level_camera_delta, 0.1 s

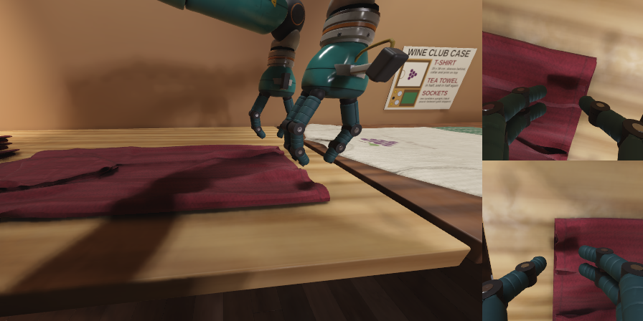R 122 88 248, -8 100 -1, -98 -8 -18, 37, tips 0 -27 145, 12 26 147, -12 26 147. L 78 88 418, -7 100 -2, 97 8 24, 37, tips 0 28 145, 12 -26 147, -12 -27 146. Base. Head 15 22. Camera 153, 0 37 93, 100 0 0

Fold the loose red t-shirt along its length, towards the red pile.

R497503501500506500499t500500500i500500500m500500500 L511504502500508500499t500500500i500500500m500500500 B500500500
